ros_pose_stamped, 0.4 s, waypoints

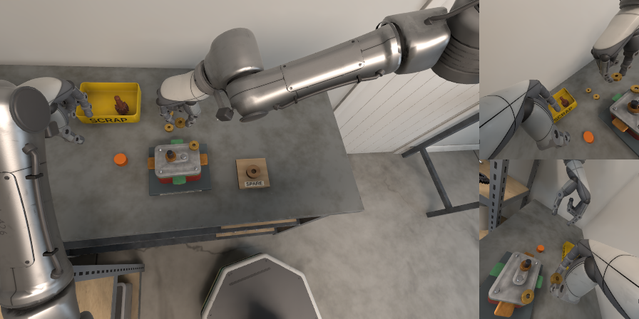R 644 170 1007, 0 0 -100, 43 90 0, 9, tips 16 33 134, 17 69 135, 7 47 68, -11 45 61. L 656 362 1049, -2 -10 -99, -94 33 -1, 29, tips 13 -20 134, 16 -82 136, 7 -47 80, -11 -44 71. Base. Camera 329 208 1506, 33 -26 -91, -33 -93 15
right_pose: {position: {x: 0.6444, y: 0.1704, z: 1.0073}, orientation: {x: 0.221, y: 0.975, z: -0.001, w: 0.000}}
right_gripper: {position: 0.0091}
right_thumb: {thumb_x: 0.0157, thumb_y: 0.0329, thumb_z: 0.1338}
right_index: {index_x: 0.0170, index_y: 0.0689, index_z: 0.1353}
right_middle: {middle_x: 0.0069, middle_y: 0.0474, middle_z: 0.0685}
right_ring: {ring_x: -0.0108, ring_y: 0.0452, ring_z: 0.0610}
left_pose: {position: {x: 0.6560, y: 0.3621, z: 1.0489}, orientation: {x: 0.577, y: -0.815, z: 0.034, w: 0.039}}
left_gripper: {position: 0.0286}
left_thumb: {thumb_x: 0.0135, thumb_y: -0.0196, thumb_z: 0.1339}
left_index: {index_x: 0.0158, index_y: -0.0816, index_z: 0.1357}
left_middle: {middle_x: 0.0069, middle_y: -0.0471, middle_z: 0.0801}
left_ring: {ring_x: -0.0107, ring_y: -0.0437, ring_z: 0.0710}
base: {forward: 0.0000, left: 0.0000, turn_left: 0.000}

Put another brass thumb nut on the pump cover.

right_pose: {position: {x: 0.5695, y: 0.2363, z: 1.0010}, orientation: {x: 0.220, y: 0.975, z: -0.001, w: -0.005}}
right_gripper: {position: 0.0000}
right_thumb: {thumb_x: 0.0175, thumb_y: 0.0518, thumb_z: 0.1279}
right_index: {index_x: 0.0196, index_y: 0.0502, index_z: 0.1292}
right_middle: {middle_x: 0.0069, middle_y: 0.0485, middle_z: 0.0679}
right_ring: {ring_x: -0.0108, ring_y: 0.0462, ring_z: 0.0604}
left_pose: {position: {x: 0.6560, y: 0.3619, z: 1.0490}, orientation: {x: 0.580, y: -0.813, z: 0.036, w: 0.039}}
left_gripper: {position: 0.0292}
left_thumb: {thumb_x: 0.0137, thumb_y: -0.0189, thumb_z: 0.1339}
left_index: {index_x: 0.0158, index_y: -0.0815, index_z: 0.1357}
left_middle: {middle_x: 0.0069, middle_y: -0.0473, middle_z: 0.0797}
left_ring: {ring_x: -0.0107, ring_y: -0.0439, ring_z: 0.0704}
